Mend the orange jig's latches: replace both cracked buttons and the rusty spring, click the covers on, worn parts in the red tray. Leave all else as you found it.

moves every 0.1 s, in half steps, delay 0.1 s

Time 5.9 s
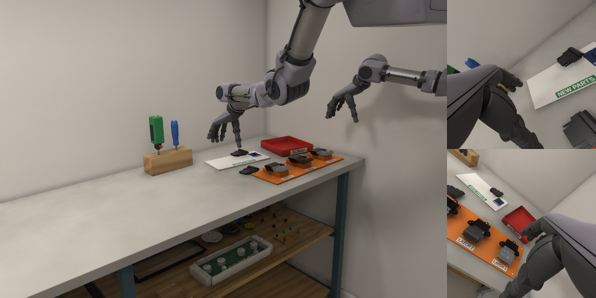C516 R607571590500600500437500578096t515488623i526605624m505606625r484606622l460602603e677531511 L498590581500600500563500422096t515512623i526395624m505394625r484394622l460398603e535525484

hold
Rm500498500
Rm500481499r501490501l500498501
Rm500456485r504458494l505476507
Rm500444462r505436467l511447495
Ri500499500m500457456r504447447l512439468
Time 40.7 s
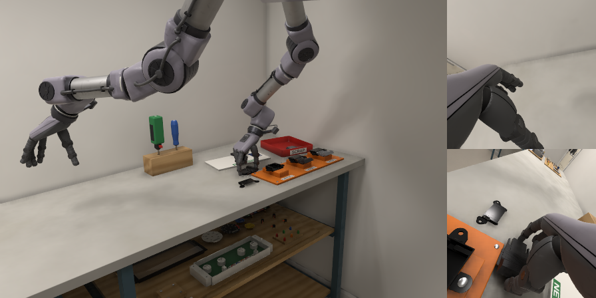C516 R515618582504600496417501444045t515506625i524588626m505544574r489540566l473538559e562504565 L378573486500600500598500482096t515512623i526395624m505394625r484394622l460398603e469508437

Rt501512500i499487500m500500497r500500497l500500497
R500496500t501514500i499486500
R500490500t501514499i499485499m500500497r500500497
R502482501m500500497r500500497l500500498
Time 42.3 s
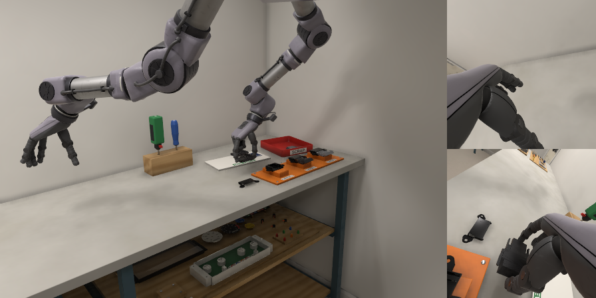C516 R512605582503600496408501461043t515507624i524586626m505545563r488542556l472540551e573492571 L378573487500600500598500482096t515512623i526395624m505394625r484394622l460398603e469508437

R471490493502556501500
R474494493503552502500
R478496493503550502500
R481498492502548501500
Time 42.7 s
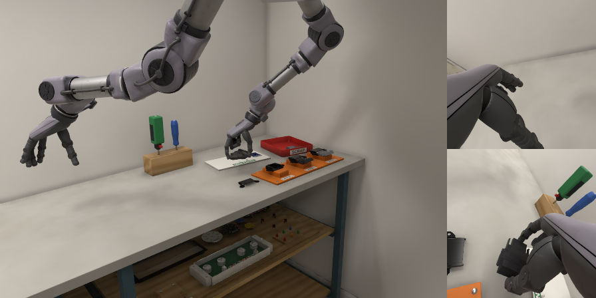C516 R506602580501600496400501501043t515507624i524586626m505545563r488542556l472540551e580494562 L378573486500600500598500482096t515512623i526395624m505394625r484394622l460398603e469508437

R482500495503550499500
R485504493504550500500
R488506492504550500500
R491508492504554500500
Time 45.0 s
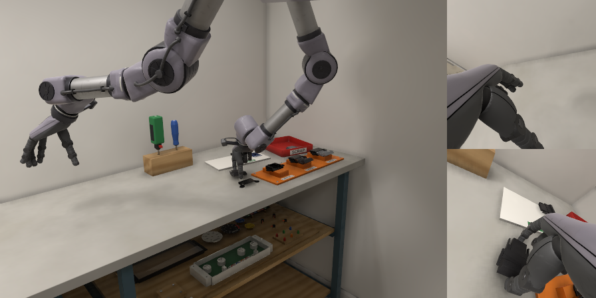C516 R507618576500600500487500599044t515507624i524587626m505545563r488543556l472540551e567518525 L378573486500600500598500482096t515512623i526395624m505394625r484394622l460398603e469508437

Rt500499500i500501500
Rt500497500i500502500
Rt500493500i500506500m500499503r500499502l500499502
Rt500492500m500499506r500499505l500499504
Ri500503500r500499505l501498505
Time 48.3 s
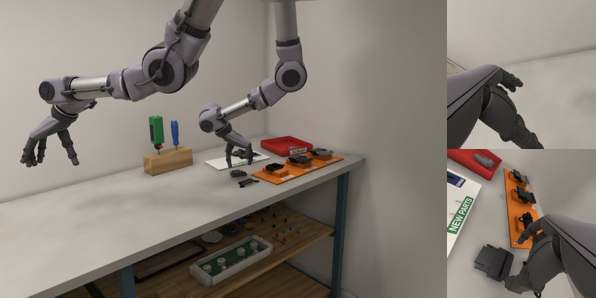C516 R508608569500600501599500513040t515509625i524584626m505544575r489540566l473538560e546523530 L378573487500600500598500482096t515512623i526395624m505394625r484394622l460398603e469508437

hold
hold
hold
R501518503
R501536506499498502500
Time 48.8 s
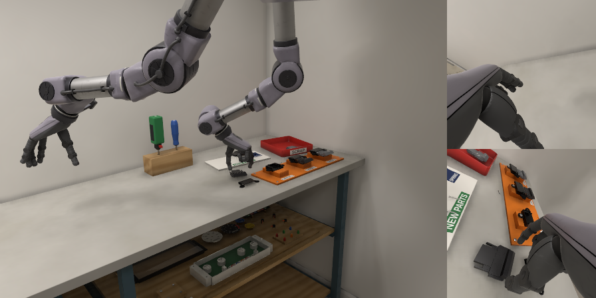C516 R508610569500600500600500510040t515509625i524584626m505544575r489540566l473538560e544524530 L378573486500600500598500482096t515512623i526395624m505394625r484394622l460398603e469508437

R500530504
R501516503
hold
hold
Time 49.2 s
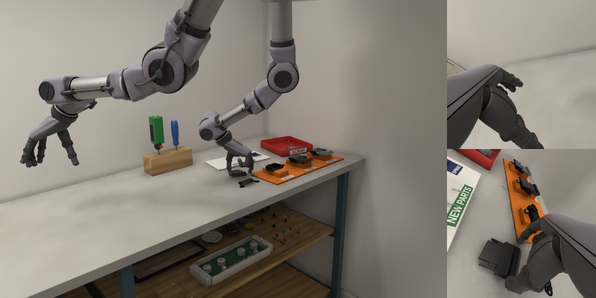C516 R508616570500600500599500511040t515509625i524584626m505544575r489540566l473538560e540524531 L378573486500600500598500482096t515512623i526395624m505394625r484394622l460398603e469508437

hold
Rt500501500i500496500
Rt500503500i500495500
hold
Ri500495500
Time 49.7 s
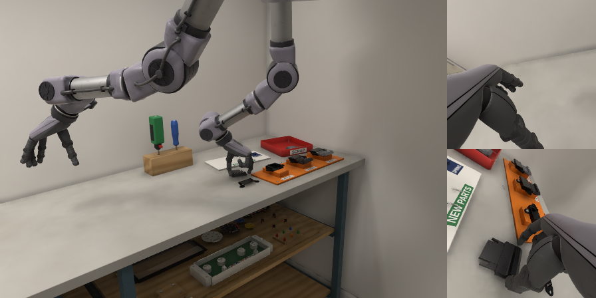C516 R508616570499600500599501511037t515510625i523580626m505544575r489540566l473538560e540524531 L378573486500600500598500482096t515512623i526395624m505394625r484394622l460398603e469508437

Rt500502500i500495500
Rt500502500i500495500
Rt500503500i500495500
Rt500499500i500499500
Rt500505499i500495499m500500499l500500499
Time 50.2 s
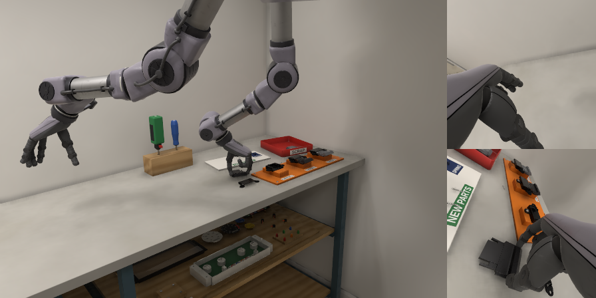C516 R508616570499600500599501511032t515512625i523575626m505544575r489540566l473538560e540524531 L378573486500600500598500482096t515512623i526395624m505394625r484394622l460398603e469508437

Rt500511499i499490498m500500497r500500497l500500497
Rt501515498i499487497
Rm500500497r500500497
R500498500t502516498i499485497m500500497r500500497l500500498
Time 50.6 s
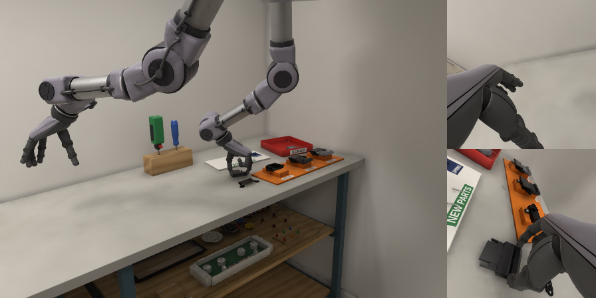C516 R508616570499600500599501511030t514514624i523573625m505544572r489540563l473538557e540524531 L378573486500600500598500482096t515512623i526395624m505394625r484394622l460398603e469508437

R500492500m500500497r500500497l500500498
R500482500t502515498m500500497l500500498
R500472500m500500497r500501497l500500498
R500474500
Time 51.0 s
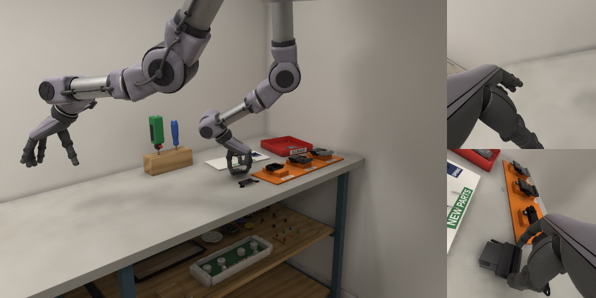C516 R508613570499600500599501511029t514514624i523573625m505544568r489540560l473538555e542524531 L378573486500600500598500482096t515512623i526395624m505394625r484394622l460398603e469508437

Rm500500497r500501497l500501498
R500496500
Rm500500497r500501498l500501498
hold
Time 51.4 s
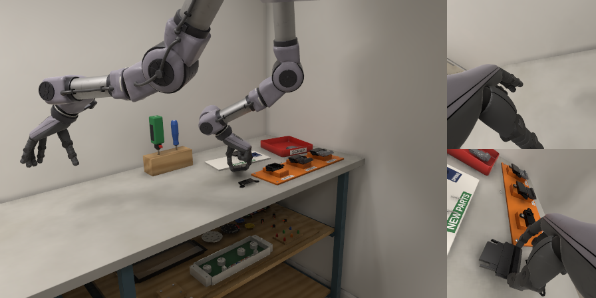C516 R508611570499600500599501511029t514514624i523573625m505544565r488541557l473538553e544523531 L378573486500600500598500482096t515512623i526395624m505394625r484394622l460398603e469508437

R502490501
R503472499t503515498m500501499r500502499l500501499
R521462497503496499500
R548460493503488499500
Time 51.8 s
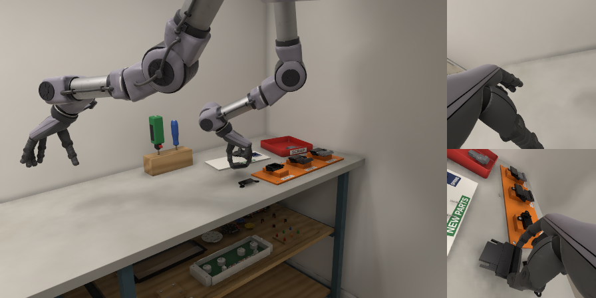C516 R509607570499600500599501511030t514514624i523573625m505544563r488543556l472539551e546523531 L378573486500600500598500482096t515512623i526395624m505394625r484394622l460398603e469508437

R573472487501482498500
R585488486501478498500
R591498485503474499500
R594500484504472498500
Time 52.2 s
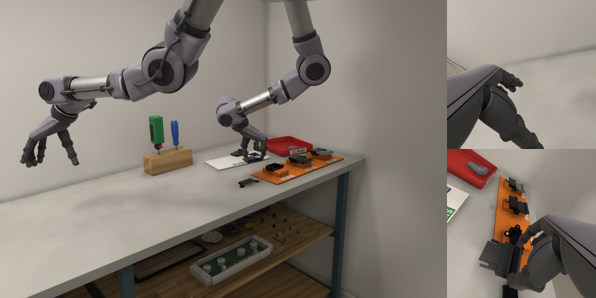C516 R525602567500600501597499525030t515514624i523573625m505545563r488543555l472540551e563519529 L378573486500600500598500482096t515512623i526395624m505394625r484394622l460398603e469508437

R591500485504472498500
R584502485503476499500
R573506487503482499500
R554512490502490501500
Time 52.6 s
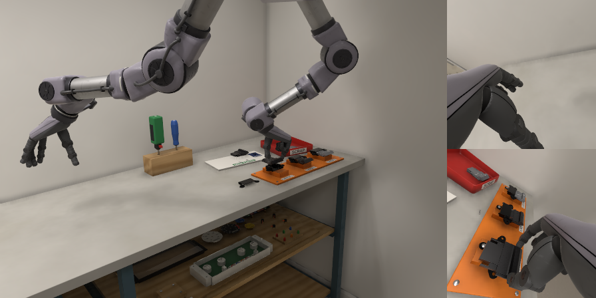C516 R544602564501600504590498543030t515514624i523573625m505545563r488543555l472540551e580511522 L378573486500600500598500482096t515512623i526395624m505394625r484394622l460398603e469508437

R529512495502496501500
hold
hold
hold
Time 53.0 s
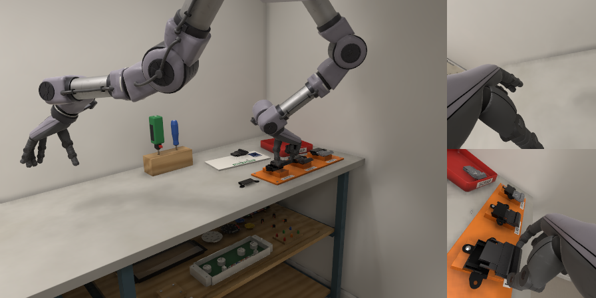C516 R549604563500600505589498546030t515514624i523573625m505545563r488543555l472540551e585507520 L378573486500600500598500482096t515512623i526395624m505394625r484394622l460398603e469508437

R500500500
R500502500501500498500
R499510497504498493500
R496518495509496489500
R498518496508498491500
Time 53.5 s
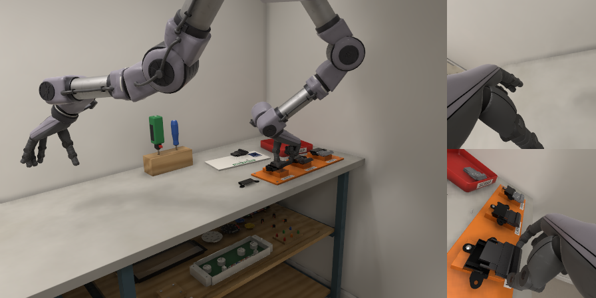C516 R549605563503600507588494547030t515514624i523573626m505545563r488543555l472540551e583509519 L378573487500600500598500482096t515512623i526395624m505394625r484394622l460398603e469508437

R499512497
R500504500
R498502499
R497502498499500502500
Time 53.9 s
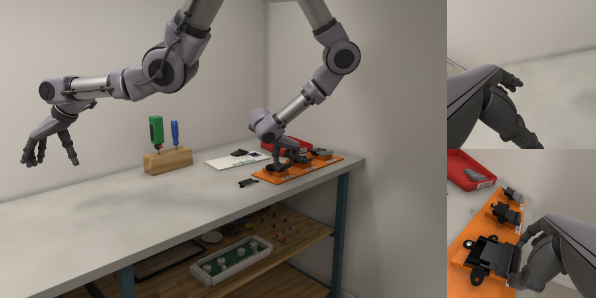C516 R549608563506599510588490547030t515514624i523573625m505545563r488543555l472540551e579511517 L378573486500600500598500482096t515512623i526395624m505394625r484394622l460398603e469508437

R498502499497500505500
R502502501491500506500
R502502504488500507500
R502502504488500507500
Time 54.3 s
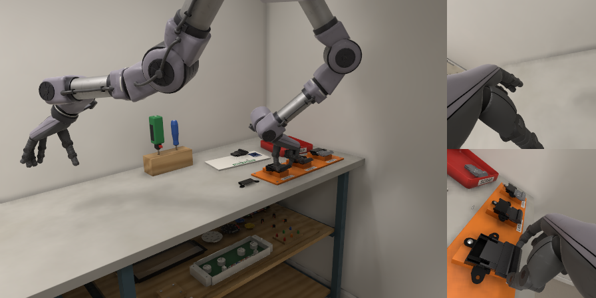C516 R549608562503600506588495547030t515514624i523573626m505545563r488543555l472540551e580510518 L378573486500600500598500482096t515512623i526395624m505394625r484394622l460398603e469508437

R502504504491500503500
R501506506493500500500
R498506506492500497500
R498504503493500496500
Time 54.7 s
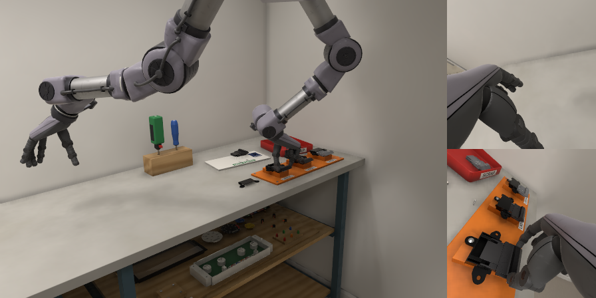C516 R549609563501600499588500547030t515514624i523573626m505545563r488543555l472540551e582509521 L378573486500600500598500482096t515512623i526395624m505394625r484394622l460398603e469508437

R497504505
R498504503498500499500
R498504503498500499500
R499502502
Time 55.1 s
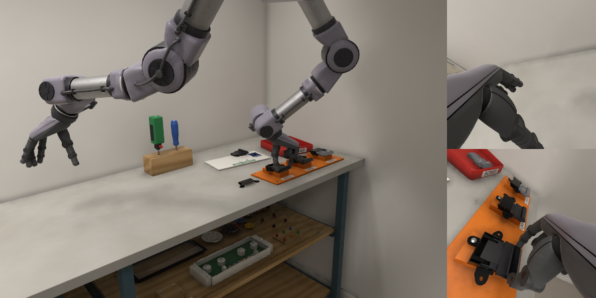C516 R549609564503600496588499548030t514514624i523573626m505545563r488543555l472540551e581510523 L378573486500600500598500482096t515512623i526395624m505394625r484394622l460398603e469508437

Rt504515498l500501500
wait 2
Rt504514499i499487498
Rt503506501i500498501m500500501r500499501
Rt501492502i501515502m500499505r500498503l500499501
Rt500484501i502525501m500499509r500497506l500499504
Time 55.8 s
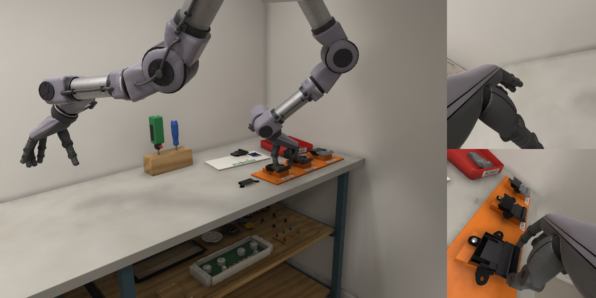C516 R549609564503600496588499548031t515513625i523574626m505545563r488543556l472540551e580510524 L378573486500600500598500482096t515512623i526395624m505394625r484394622l460398603e469508437

Rt500478498i503526498m500500508r500499506l501498506
Rt499482497m500500506r500499506
Rt500488497i501508497m500500504r500499505l500499504
Rr500499504l500499503
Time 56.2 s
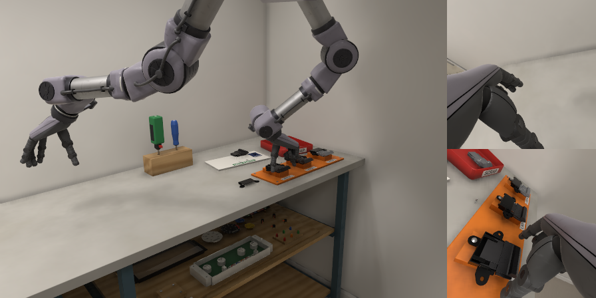C516 R549610564503600496588499547064t515492624i525598627m505544573r489541563l473538557e580510524 L378573486500600500598500482096t515512623i526395624m505394625r484394622l460398603e469508437

Rm500500501
Rt500499500
hold
hold
hold
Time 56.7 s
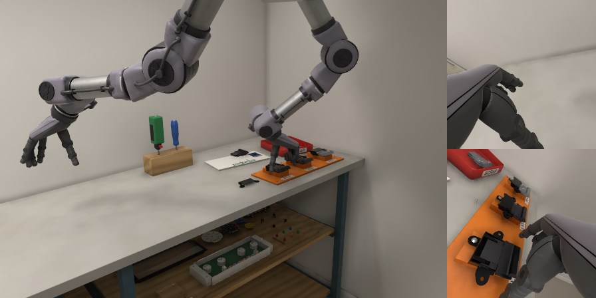C516 R549610564503600496588499547070t515487623i525600626m505544574r489540566l473537559e580510524 L378573486500600500598500482096t515512623i526395624m505394625r484394622l460398603e469508437

R484496518t500501500i500502499
R466492538t500504501i500499499
R444492561498500499500t500507501i500496499
R434496572t500509501i500494499
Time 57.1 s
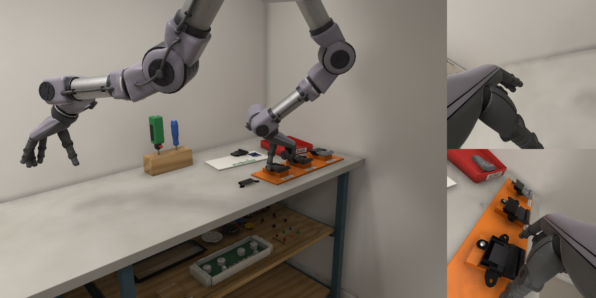C516 R545609568503600496588499547067t515489623i525598627m505544574r489540566l473537559e578511527 L378573486500600500598500482096t515512623i526395624m505394625r484394622l460398603e469508437

R425498582497500498500t500511501i500494499
R424500584t500511498i500493498
R425500582498500496500t500511492i500492493
R426500581498500496500t500511488i499490489
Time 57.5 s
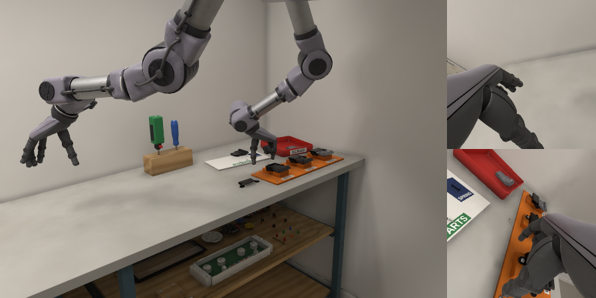C516 R530608585504600494588499547051t515501624i524591626m505544574r489540566l473537559e564516540 L378573486500600500598500482096t515512623i526395624m505394625r484394622l460398603e469508437

R427506579498500499500t500510486i500491486
R433514573498500499500t500510490i500491490
R456528550t500511495i499490495
R478538524t500511498i499490498
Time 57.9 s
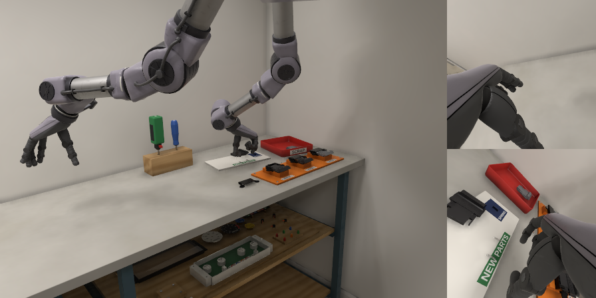C516 R514610602506599492588498547030t516515610i524577611m505544574r489540566l473537559e542519549 L378573486500600500598500482096t515512623i526395624m505394625r484394622l460398603e470508437

R495530504t500510500i499490500
Rt500510500i499490500
Rt500506500
Rt500504500i500495500
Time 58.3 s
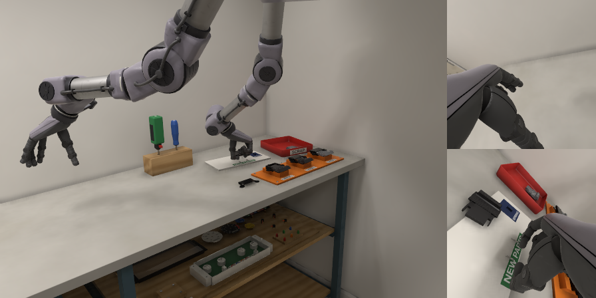C516 R511615605507599492588498547012t516528609i523565610m505544574r489540566l473537559e531519549 L378573486500600500598500482096t515512623i526395624m505394625r484394622l460398603e469508437

Rt500504500i500496500
Rt500494500i500497499
Rt500498499i499494498m500500498r500500498l500500499
Rt500499500i500499500m500499500r500501500l500500501
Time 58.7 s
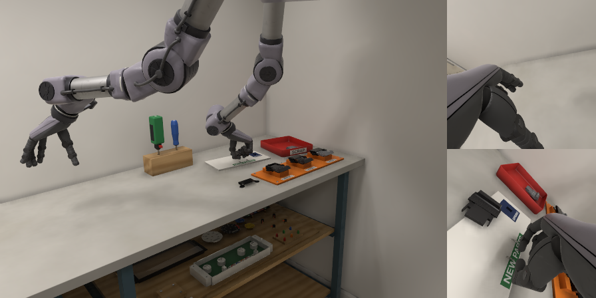C516 R511615605506599492588498547004t516532609i522559610m505544574r489540566l473537559e532519549 L378573486500600500598500482096t515512623i526395624m505394625r484394622l460398603e469508437

Rt500504500m500500501r500500501
Rt500505500m500500501r500500501l500500501
Rt500503499i500498499m500500499l500500499
Rt500501500i500501500m500500499l500500499
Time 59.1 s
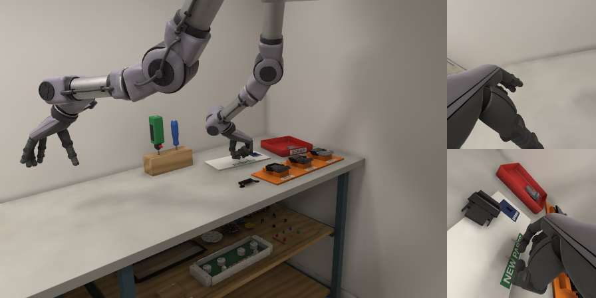C516 R511615605506599492588498547003t516532608i522558610m505543575r489540566l473537560e532519549 L378573486500600500598500482096t515512623i526395624m505394625r484394622l460398603e469508437

Rt500501500i500501500
Rm500500501
Rl500500501
R499502502
R497514505500502500500
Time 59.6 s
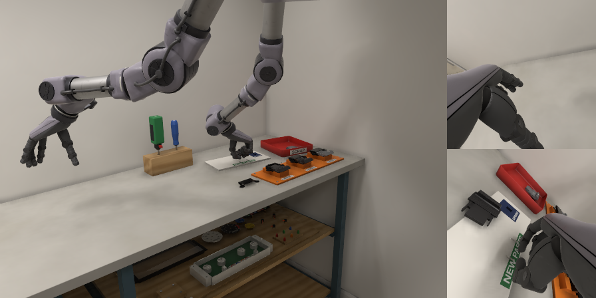C516 R511615605506599492588498547002t516534608i522559610m505543574r489540566l473537559e532519549 L378573486500600500598500482096t515512623i526395624m505394625r484394622l460398603e469508437

R494524506500504500500
R493522503500504500500
R497514501
R502508501
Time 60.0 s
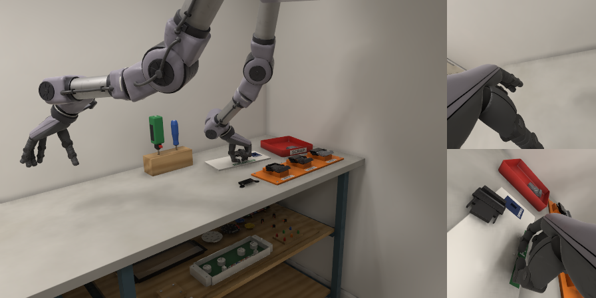C516 R510620606506599492589498545001t516534608i522559610m505543574r489540566l473537560e524519549 L378573486500600500598500482096t515512623i526395624m505394625r484394622l460398603e469508437

R500504500
R500504500
hold
Ri500500501
